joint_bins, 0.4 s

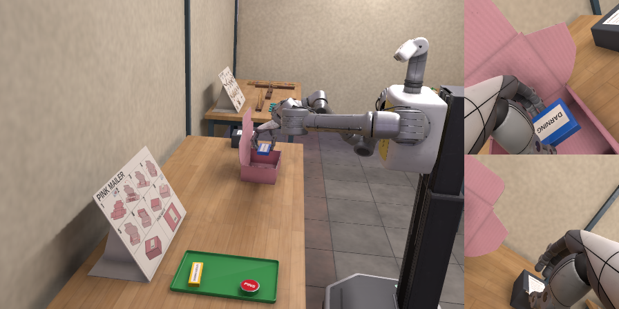R joints 5 39 9 132 25 -67 23, 593 -432 192, 53 0 -85, 85 -1 53, 32, tips 15 27 134, 25 75 135, 7 75 136, -11 75 132. L joints 87 8 -85 87 49 -84 102, 625 -203 113, -1 1 -100, -100 0 1, 50, tips 13 -16 134, 25 -82 135, 7 -82 136, -11 -82 131. Torso joints 687. Base. Camera 376 1650 784, 20 -91 -36, -97 -22 3

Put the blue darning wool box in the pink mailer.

128 128 128 128 128 128 128 78 128 128 128 128 128 128 128 128 128 128 128 128 128 127 128 127 127 128 128 86 127 128 128 129 128 129 128 128 128 128 128 128 128 128 128 128
